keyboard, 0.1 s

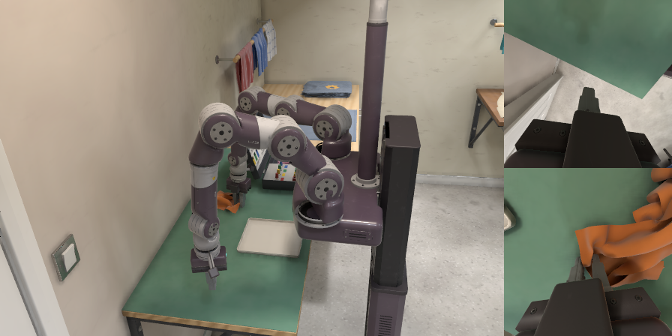R -111 1027 1620, -3 100 2, -91 -4 42, 18. L -163 883 971, -1 100 9, 100 0 7, 0. Base. Camera 1040, -3 47 88, 100 6 0

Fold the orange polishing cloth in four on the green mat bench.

R> a1 w1 x9
